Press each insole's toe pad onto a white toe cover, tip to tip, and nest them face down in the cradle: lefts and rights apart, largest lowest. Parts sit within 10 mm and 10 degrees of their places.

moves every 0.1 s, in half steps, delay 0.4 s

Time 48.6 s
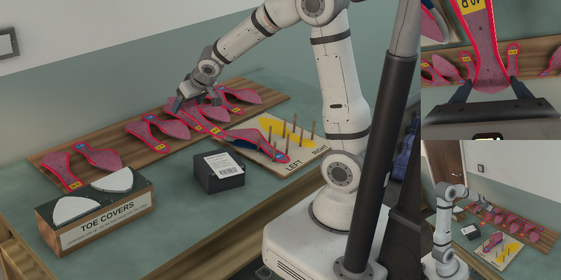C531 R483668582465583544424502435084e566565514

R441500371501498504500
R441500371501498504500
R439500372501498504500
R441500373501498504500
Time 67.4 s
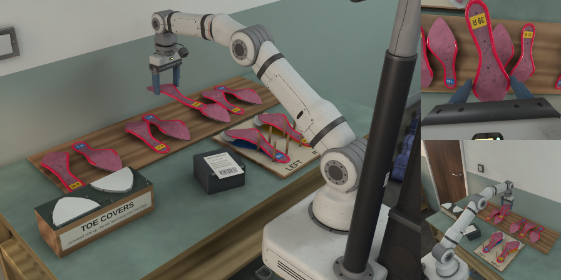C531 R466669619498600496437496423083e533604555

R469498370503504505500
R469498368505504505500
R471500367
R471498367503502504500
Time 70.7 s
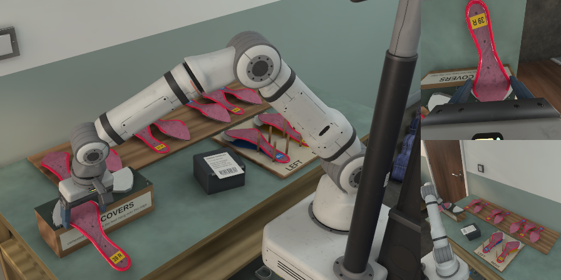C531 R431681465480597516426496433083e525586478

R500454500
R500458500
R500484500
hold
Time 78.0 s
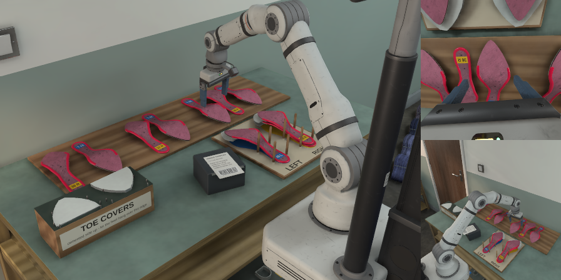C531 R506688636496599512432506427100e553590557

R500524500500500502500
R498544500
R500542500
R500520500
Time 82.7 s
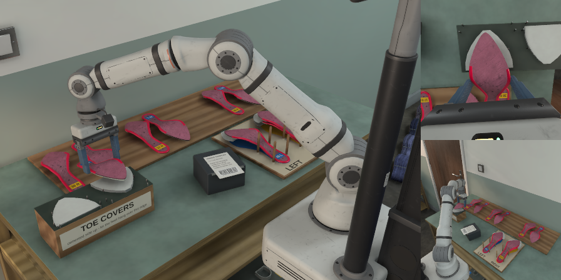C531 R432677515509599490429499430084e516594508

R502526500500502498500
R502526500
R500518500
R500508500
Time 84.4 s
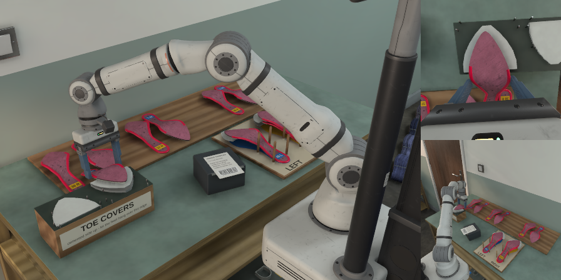C531 R433680515510599489428500431084e515596508

R502482500
R504468501500504500500
R517464511500514502500
R531472522502526502500
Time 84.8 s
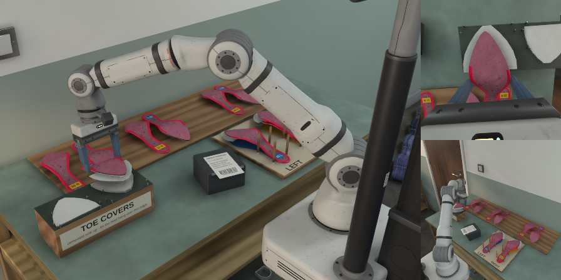C531 R433676515510599489428500431084e516594508

R553484540505544503500
R573492557507562503500
R594496573509580502500
R606498580511590502500
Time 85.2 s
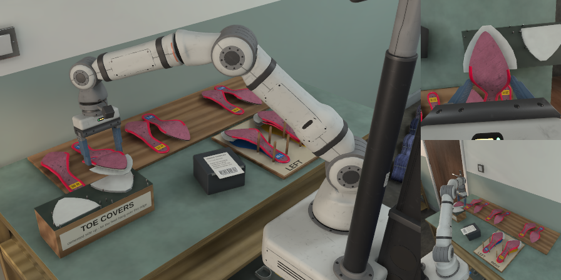C531 R435671516509599489424500435084e518592508

R611500583512594500500
R613500585512594498500
R611500585509594496500
R613500585509594494500
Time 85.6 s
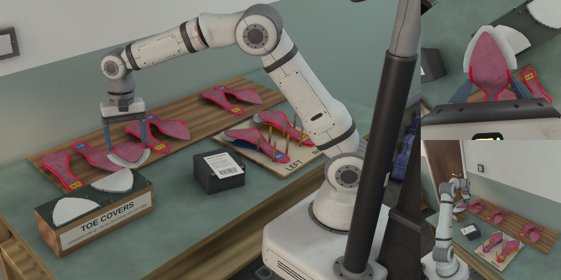C531 R450669528503600491403501477084e531581511

R615498585509596492500
R615498585508596490500
R615498585506594489500
R615500583503594487500
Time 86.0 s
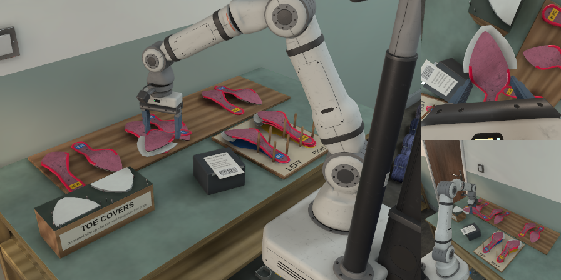C531 R476670548501600499413501549084e552570514

R615500583503594487500
R617498582502596487500
R614498581500594488500
R612500577498592488500
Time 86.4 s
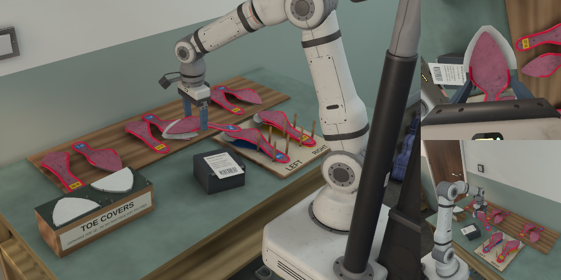C531 R497669562507600500455503589084e560567516

R596508568496582489500
R579516557496568491500
R555524540497546495500
R534524526497528496500
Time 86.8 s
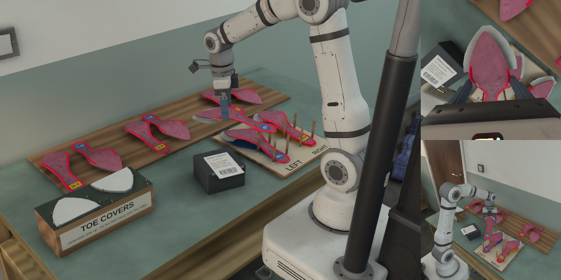C531 R520669578513599493520504598084e567566521

R515514511500514498500
hold
hold
hold
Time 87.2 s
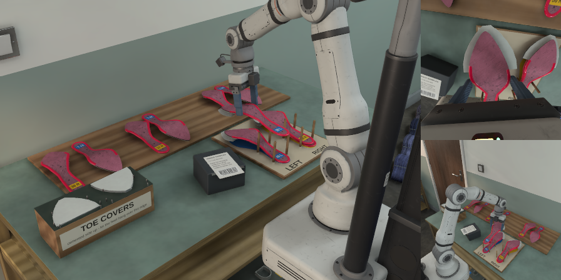C531 R535673589513598485559505580084e570568529

R500500500
R500512500500498498500
R500530498
R497552496499498496500
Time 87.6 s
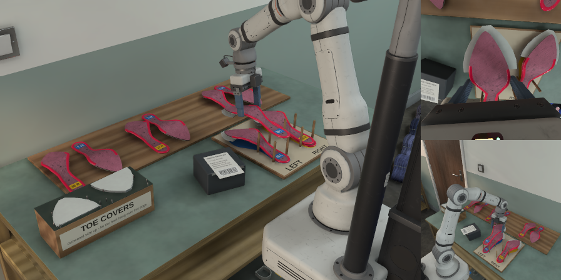C531 R536674590513598484563504578084e570569530

R498566498
R500568500
R500562500
R500544500
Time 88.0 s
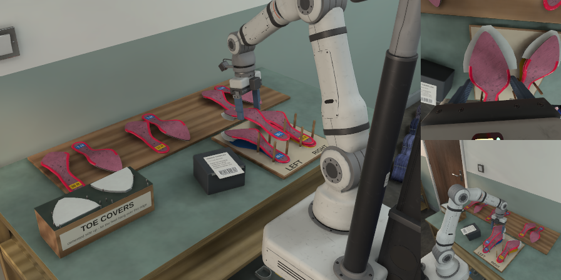C531 R535678589514598484562504578084e569569532

R500524500
R500510500500500502513
hold
hold
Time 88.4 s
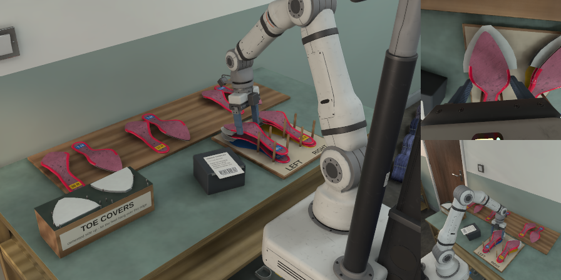C531 R535691589515597484562503579084e565573538

hold
hold
hold
hold
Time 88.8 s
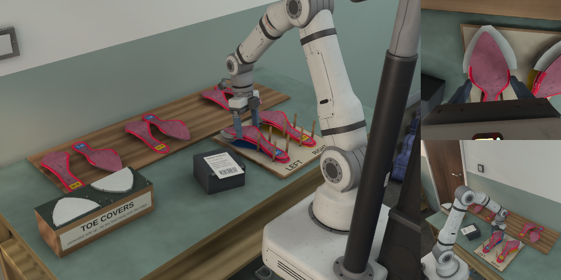C531 R535694589515598484562504579090e564574539

hold
R500484500
R498470498
R485464495500492498500
R467472488500480498500
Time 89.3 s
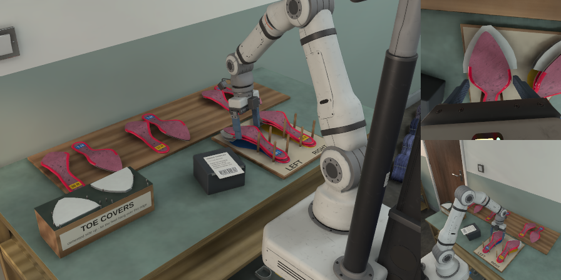C531 R535694589515598484562504579097e564574539

R439484482499466496500
R419494474497454495500
R396498468496440493500
R381500465496432493500
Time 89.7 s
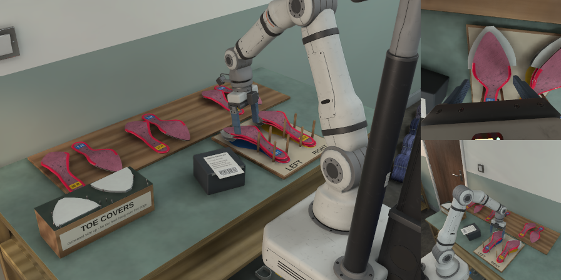C531 R533688589516598485559503581097e564573537

R374500464499428494500
R372500465499428494500
R372498465500428492500
R372498465500426492500
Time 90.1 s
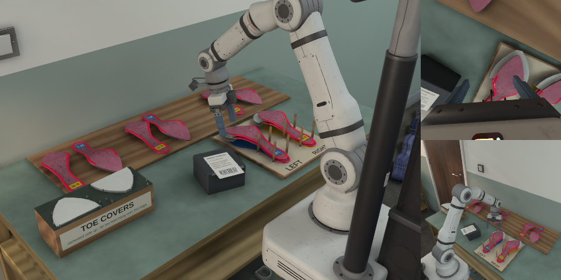C531 R516687583524596490527503596097e556575535

R370500465503426493500
R370500465503428493500
R368500466505428495500
R367498466505428495500
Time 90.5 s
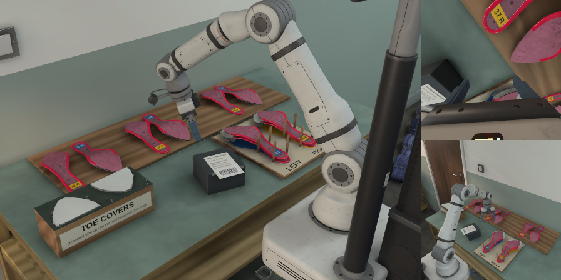C531 R490687576532595504476503597097e540581531

R367498466505428495500
R367500466505428497500
R365500466508428498500
R364498464508426498500
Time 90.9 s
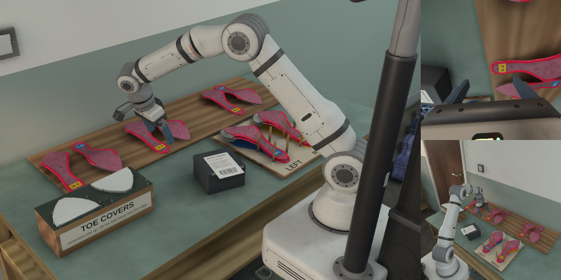C531 R460686568528593525427504568097e522592523

R362498463508426498500
R362498465508428500500
R364498464509428502500
R366500464509430502500
